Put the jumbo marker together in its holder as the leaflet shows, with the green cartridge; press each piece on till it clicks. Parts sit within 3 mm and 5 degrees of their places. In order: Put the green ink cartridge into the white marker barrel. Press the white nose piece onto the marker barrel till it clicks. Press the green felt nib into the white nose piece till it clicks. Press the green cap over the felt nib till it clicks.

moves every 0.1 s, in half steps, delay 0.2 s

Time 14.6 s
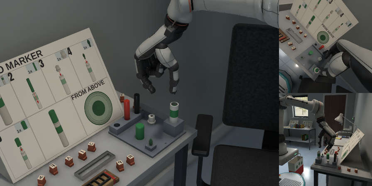C533 R514668520524596487418527551027t521533676i521600678m509562606r486557594l470555585e585584431

R486534509519556499500
R491536504520554504500
R495536502523550508500
R498536499524546511500
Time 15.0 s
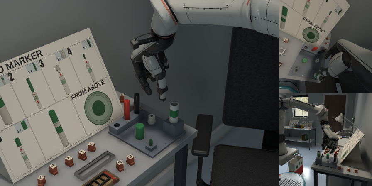C533 R509674523522596486450524584027t521533676i521600678m509562606r486557594l470555585e582584430

R500538496522544514500
R503536495521540516500
R505534496518532517500
R505528496515522515500
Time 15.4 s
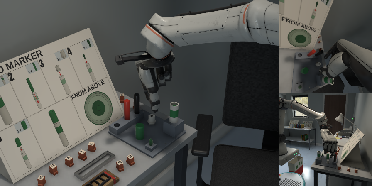C533 R508682524510599495483507598027t521533676i521600678m509562606r486557594l470555585e582583427

R505516496510512507500
R502504496504504502500
hold
hold
